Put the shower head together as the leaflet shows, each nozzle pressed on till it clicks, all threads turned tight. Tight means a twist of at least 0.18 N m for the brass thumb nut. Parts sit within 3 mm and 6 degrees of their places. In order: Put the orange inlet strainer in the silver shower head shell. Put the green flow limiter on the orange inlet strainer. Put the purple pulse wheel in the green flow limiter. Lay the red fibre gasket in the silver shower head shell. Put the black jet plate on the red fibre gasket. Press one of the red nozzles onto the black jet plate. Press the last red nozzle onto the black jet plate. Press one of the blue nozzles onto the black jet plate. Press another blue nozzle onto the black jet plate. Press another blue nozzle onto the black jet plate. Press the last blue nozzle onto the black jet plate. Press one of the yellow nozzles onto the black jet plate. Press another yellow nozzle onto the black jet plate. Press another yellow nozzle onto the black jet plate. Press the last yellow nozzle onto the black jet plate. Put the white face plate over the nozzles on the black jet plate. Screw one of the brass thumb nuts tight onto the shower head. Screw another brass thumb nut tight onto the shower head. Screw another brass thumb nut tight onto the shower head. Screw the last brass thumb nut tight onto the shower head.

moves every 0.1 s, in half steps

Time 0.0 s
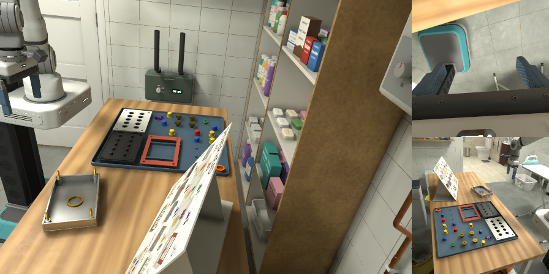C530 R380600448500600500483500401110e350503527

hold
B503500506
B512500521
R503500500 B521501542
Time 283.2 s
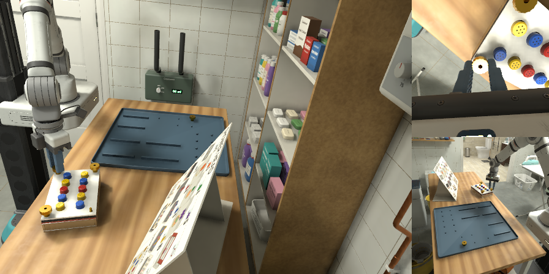C530 R408637425500600500570500429023e379521493

R500500500500614500500
R500500500500614500500
R500500500500614500500
R500500500500612500500
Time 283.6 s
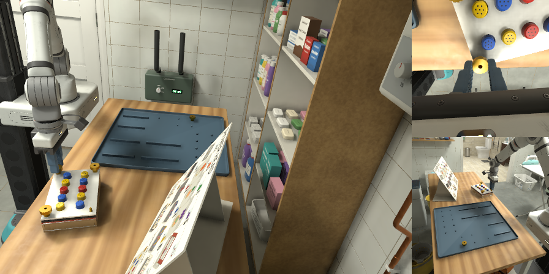C530 R408637426500600500495500400023e379521493

R500500500500612500500
R500500500500614500500
R500500500500614500500
R500500500500614500500
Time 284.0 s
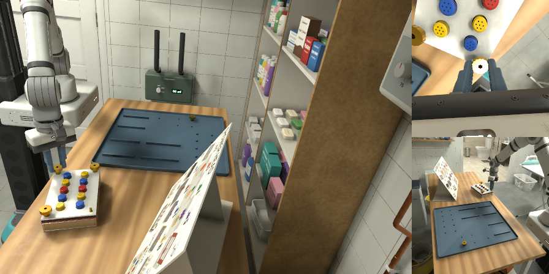C530 R408637426500600500424500435023e379521493

R500498500500612500500
R500498500500612500500
R499498498500614500500
R499498498500614500500
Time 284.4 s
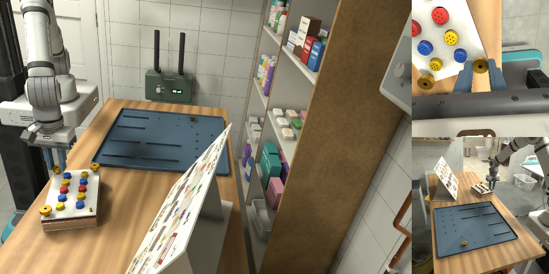C530 R408637426500600500401500512023e379521493

R499498498500614500500
R499498498500614500500
R497498499500612500500
R497498499500612500500
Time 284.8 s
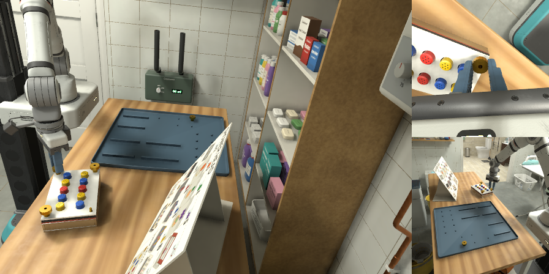C530 R408637426500600500441500581023e379521493

R497498499500614500500
R497498499500614500500
R497498499500614500500
R497498499500614500500
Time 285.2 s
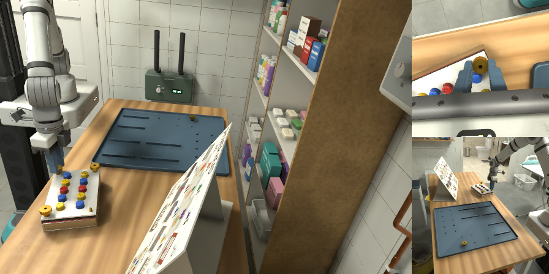C530 R408637426500600500520500598023e379521493

R498498501500612500500
R498498501501612502500
R498498501501606502500
R498498501500568500500
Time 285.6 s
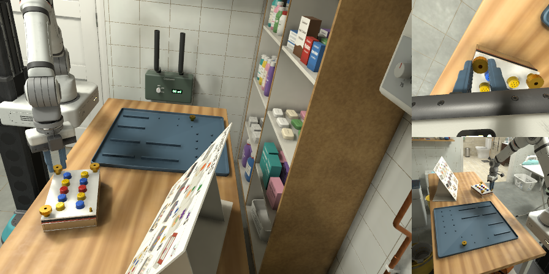C530 R408637425500600500582500557023e379521493

R498498501500526500500
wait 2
R498498501500500500510
R498498501500500500508
hold
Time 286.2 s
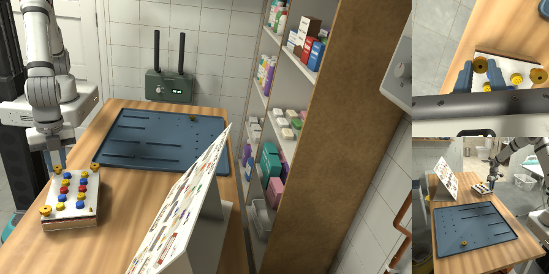C530 R408637426500600500585500553026e379521493

hold
R500500500500496500500
R500500500500484500500
R500500500500464500500
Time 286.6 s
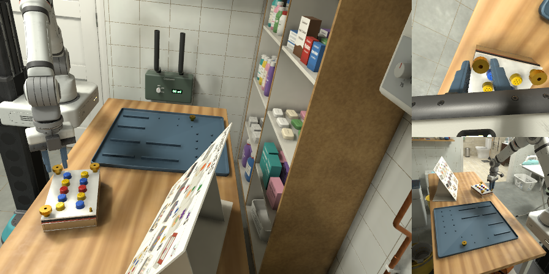C530 R407637426500600500582500557031e379521493

R500500500500432500500
R500500500500402500500
R500500500500388500500
R500500500500386500500
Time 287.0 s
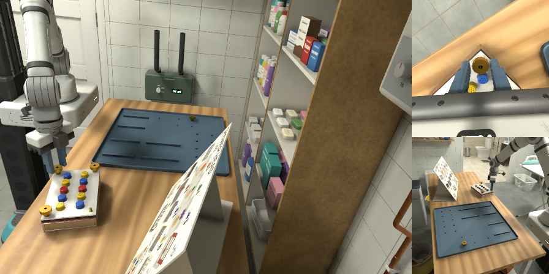C530 R407637426500600500533500594031e379521493

R500500500500386500500
R500498500500386500500
R500498500500386500500
R500500500500386500500
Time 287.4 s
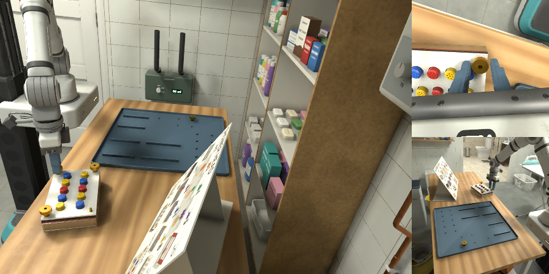C530 R407637426500600500453500588031e379521493

R500500500500386500500
R500500500500386500500
R500500500500386500500
R500500500500386500500
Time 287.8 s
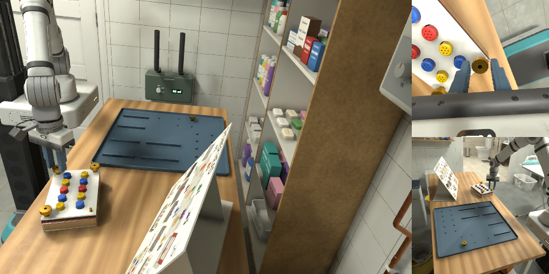C530 R407637426500600500403500525031e379521493

R500500500500386500500
R500500500500386500500
R500500500500386500500
R500500500500386500500
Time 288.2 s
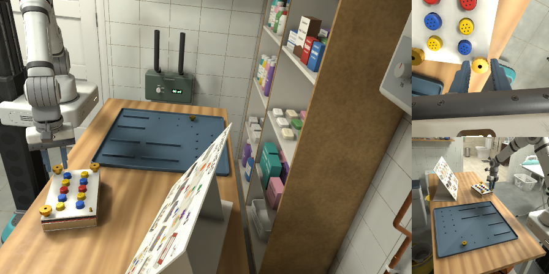C530 R408637426500600500416500445031e379521493

R500498500500386500500
R500498500500386500500
R500500500500386500500
R500500500500386500500
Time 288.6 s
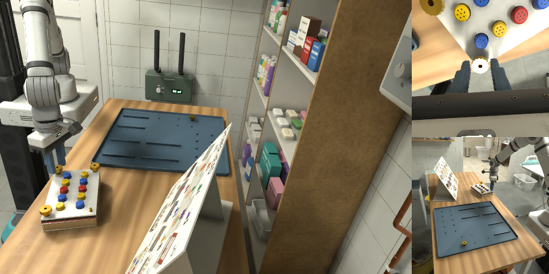C530 R408637426500600500484500401031e379521493

R500500500500386500500
R500500500498394501500
R500500500498432501500
R500498500500474500500
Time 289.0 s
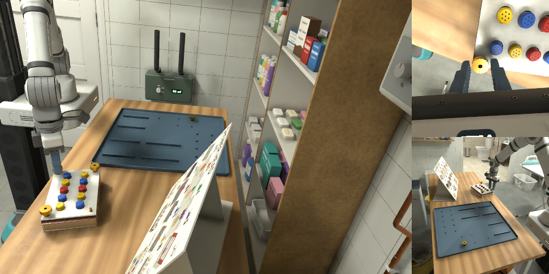C530 R408637425500600500551500414031e379521493

hold
hold
R500500500500500500488
hold
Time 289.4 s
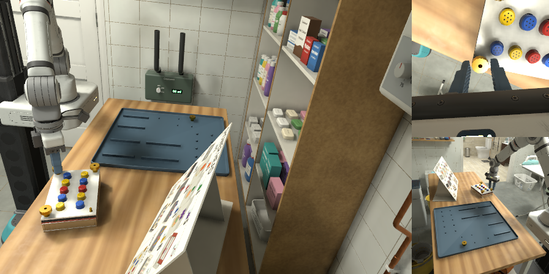C530 R408637425500600500553500415029e379521493

hold
hold
R500500500500504500500
R500502500500518500495
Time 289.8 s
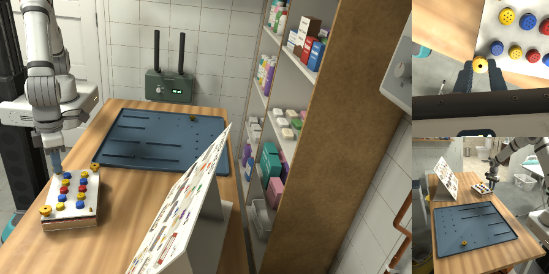C530 R408637425500600500551500414023e379521493

R500502500500536500500
R500502500500568500500
R500502500500596500500
R500502500500610500500
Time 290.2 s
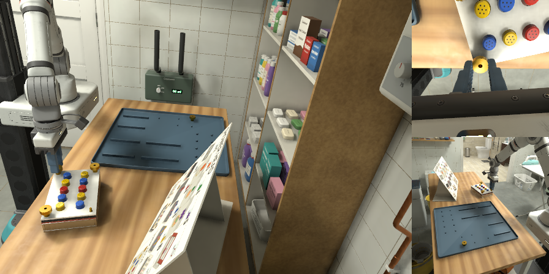C530 R407637426500600500500500400023e379521493

R500502500500612500500
R500502500500614500500
R500502500500614500500
R500502500500614500500
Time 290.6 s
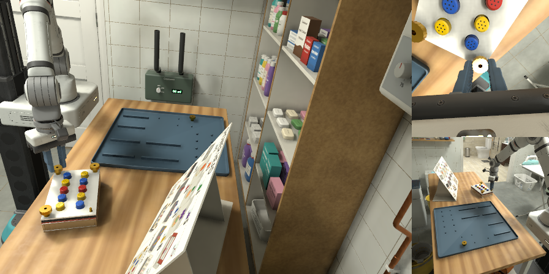C530 R408637426500600500427500432023e379521493

R500502500500614500500
R499502498500614500500
R499502498500612500500
R499502498500612500500
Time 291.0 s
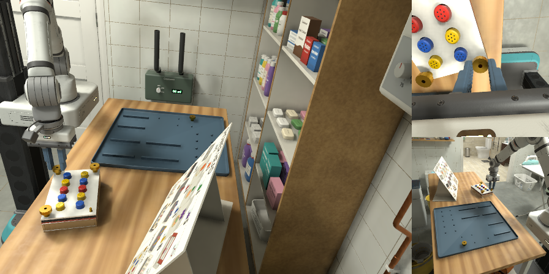C530 R408637426500600500400500507023e379521493

R499502498500614500500
R499502498500614500500
R499502498500614500500
R497502499500614500500
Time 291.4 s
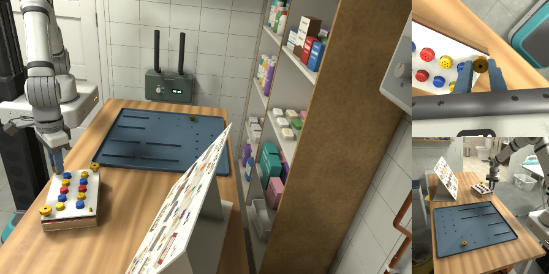C530 R408637426500600500437500577024e379521493

R497502499498606501500
R500502500500570500500
R501500502500528500500
hold
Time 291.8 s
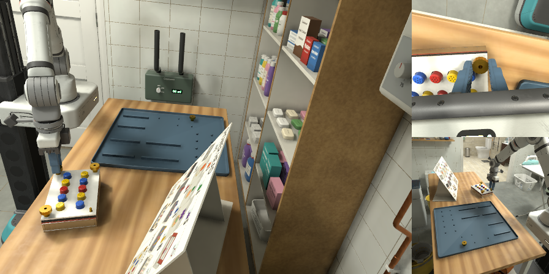C530 R408637426500600500472500596025e379521493

hold
R500500500500500500510
hold
hold
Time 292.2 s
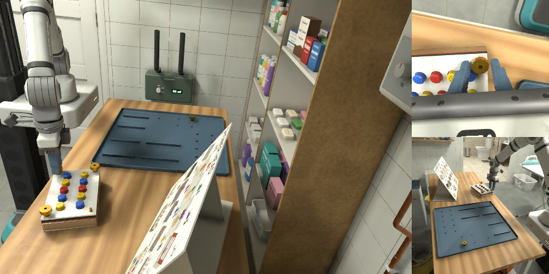C530 R408637426500600500472500596035e379521493

hold
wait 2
R504468507
R512440518500496500500
R535444547500476500500
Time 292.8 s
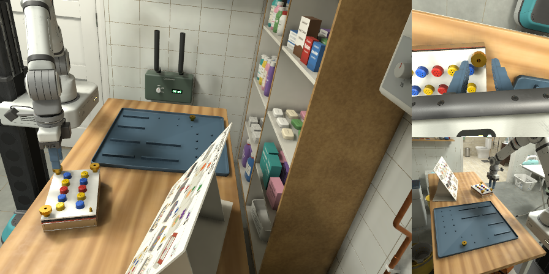C530 R409631427500600500472500596035e379519497

R556472576500458500500
R569492590500448500500
R568496593500446500500
R568498593500446500500
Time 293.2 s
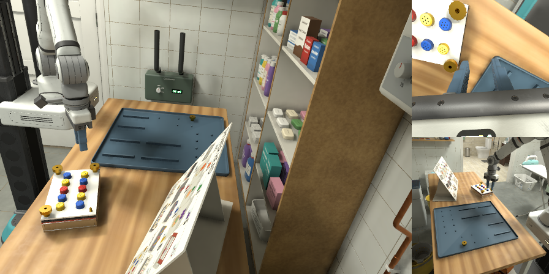C530 R422627445500600499441500580035e382513508

R570500592502448499500
R570502592503448501500
R569504590500448500500
R570504592500446500500
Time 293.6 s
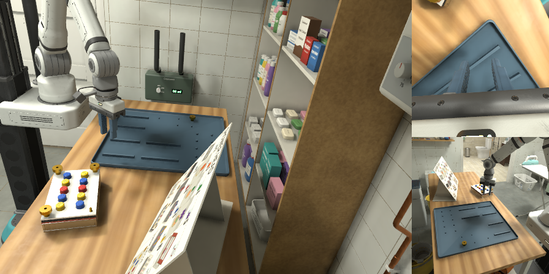C530 R436628464500600499415500552035e387511517

R568504593502446499500
R568504593502448499500
R568506593502448499500
R570506592500448500500
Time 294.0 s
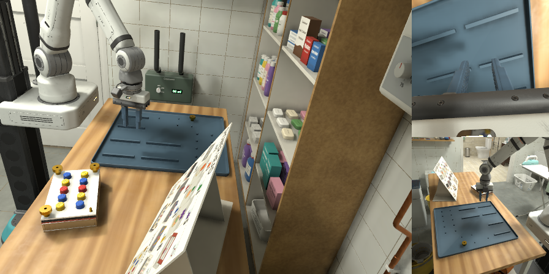C530 R450629484500600499401500516035e393510525

R569508590500448500500
R569508590502448499500
R570508592502446499500
R570508592502446499500
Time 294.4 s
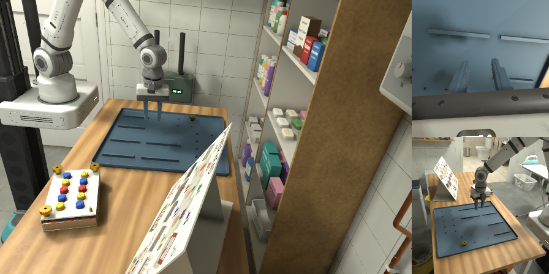C530 R465630503500600499403500477035e400512532

R570510592502448499500
R567510591500448500500
R569510590500448500500
R570512592502448499500
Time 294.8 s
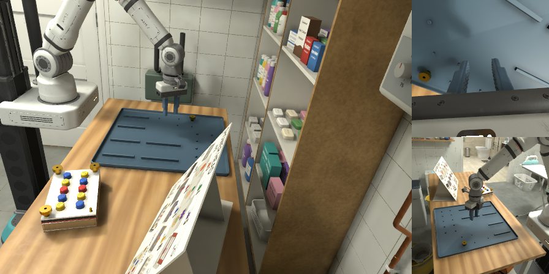C530 R480633522500600499419499442035e409516539

R570512592502448499500
R567514591500448500500
R564516586500450500500
R554518573502456499500
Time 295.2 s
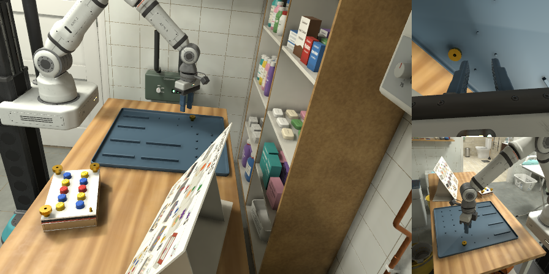C530 R494636542500600499446499416035e419522547

R543518556502464499500
R523512533502480499500
R509504511
hold
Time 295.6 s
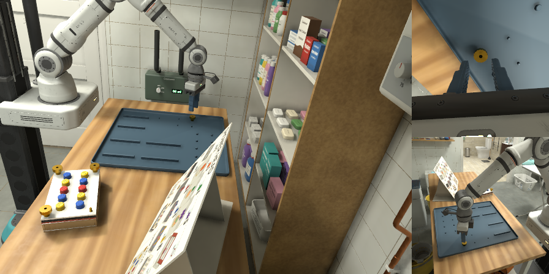C530 R500638550500600500461500408035e424526550

R499498498500500500500
hold
R500504500
R500522500
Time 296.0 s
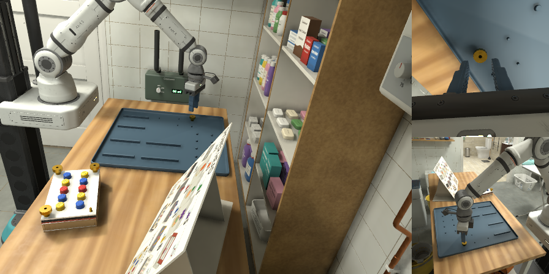C530 R500639549500600500461500408035e424526550

R498540501
R498544501
R500534500
R500522500
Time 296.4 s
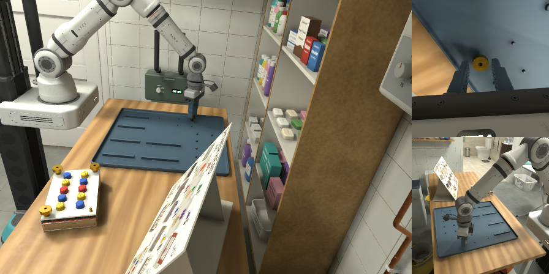C530 R500647549500600500461500408035e427529550

R500514500
hold
hold
hold
R500500500500500500484
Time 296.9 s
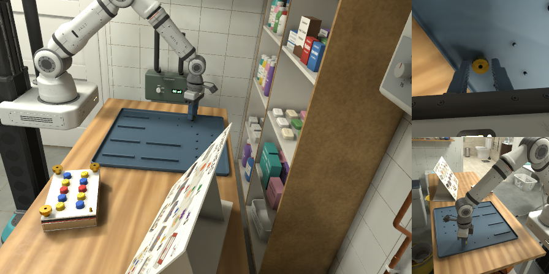C530 R500648549500600500461500408035e428530550

hold
hold
hold
hold
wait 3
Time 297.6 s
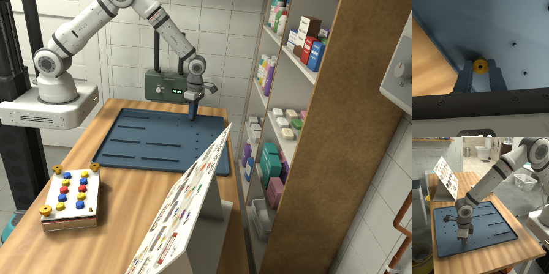C530 R500648549500600500461500408023e428530550

R499464498
R497434490500498500500
R484432459500484500500
R471456424500470500500
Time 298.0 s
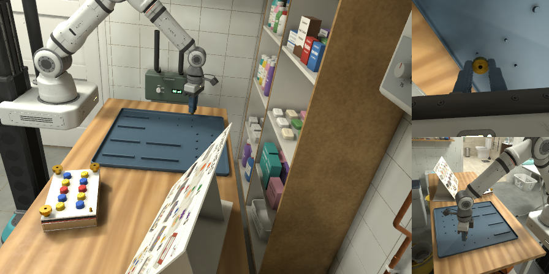C530 R498638546500600500466500406023e423525549

R464472403500462500500
R461478398500458500500
R461482398498456501500
R463484397498456501500
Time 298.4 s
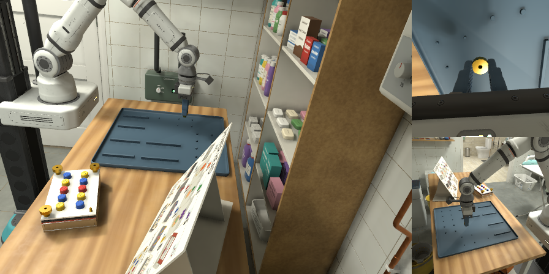C530 R491633525500600500495500400023e416521539

R461486398498458501500
R461486398500458500500
R461488398500456500500
R463488397498456501500
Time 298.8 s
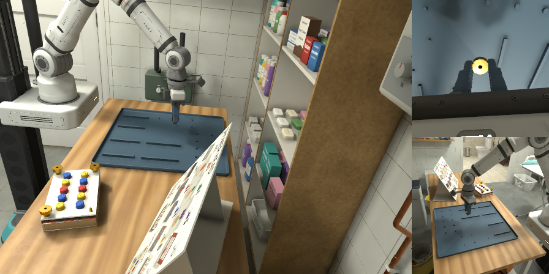C530 R483631503500600500526500403023e411519530

R463490397498456501500
R463490397498456501500
R461490398500456500500
R461490398500458500500
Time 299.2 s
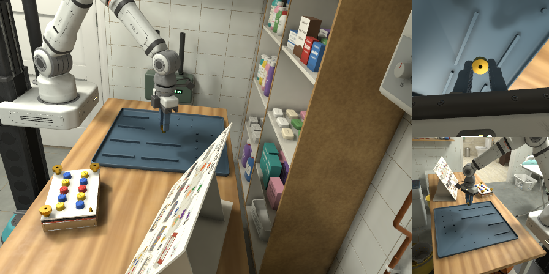C530 R475629482500600500555500416023e407519521

R461492398498458501500
R463492397498456501500
R463492397500456500500
R461492398500456500500
